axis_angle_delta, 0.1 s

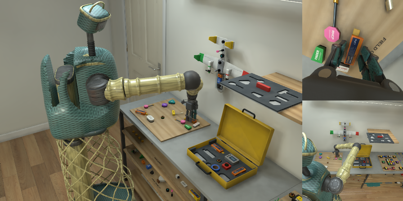R 739 85 45, 1 -1 -100, 83 56 1, 45. Base. Camera 81 -1703 1188, 17 87 -46, 98 -20 -2

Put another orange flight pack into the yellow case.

position: 0.0 0.1 0.1; gripper: 0.5
base: 0.0 0.0 0.0
